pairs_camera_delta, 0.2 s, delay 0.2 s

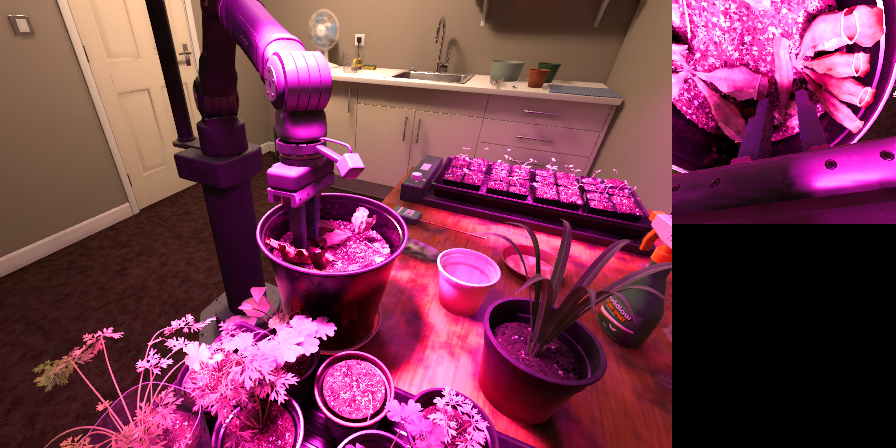R -48 19 519, 0 90 44, -45 39 -80, 25. Camera 476, 1 -85 -52

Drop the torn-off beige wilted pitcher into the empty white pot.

position x=+0 y=+7 z=+4 rotation rx=+0.1 ry=+0.4 rz=+0.1 grip=-6
